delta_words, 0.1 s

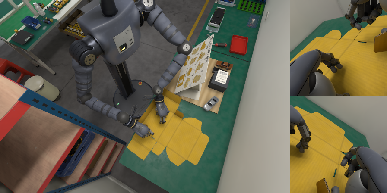R -41 961 169, 24 97 -4, 81 -22 -55, 30, tips 16 16 107, 16 78 108, 7 44 75, -10 40 66, -22 39 59. L 45 991 268, -9 97 -25, -39 19 90, 54, tips 15 -13 124, 24 -81 125, 6 -81 125, -10 -40 66, -21 -39 59. Base. Camera 1815, -5 91 41, 100 6 0

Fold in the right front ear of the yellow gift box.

R right 6 down 9 away 32 tipaway 3 ccw 8 tipleft 2 close 1t502500500i500500500m500500500r500500499l500500500 L down 9 away 1 tipnear 1 open 4t502503500i500500500m500500500l500500500
